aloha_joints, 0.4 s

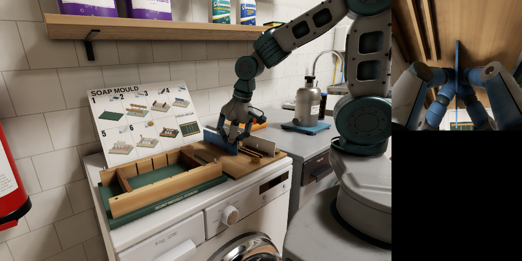R joints 58 -81 -3 128 8 38 -24, 486 -42 63, 31 1 -95, 72 65 24, 3, tips 0 -11 156, 11 0 156, 0 11 157, -11 0 157. Torso joints 521. Base. Camera 7 466 327, 76 -57 -30, -61 -79 -7
[1.019, -1.414, -0.055, 2.238, 0.139, 0.658, -0.410, 0.02, 0.000, -0.011, 0.156, 0.011, 0.000, 0.156, 0.000, 0.011, 0.157, -0.011, 0.000, 0.157, 0.521, 0.000, 0.000, 0.000]

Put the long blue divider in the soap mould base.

[1.001, -1.409, -0.104, 2.182, 0.152, 0.769, -0.446, 0.00, 0.000, 0.013, 0.140, -0.023, 0.000, 0.128, 0.000, -0.027, 0.127, 0.025, 0.000, 0.128, 0.521, 0.000, 0.000, 0.000]
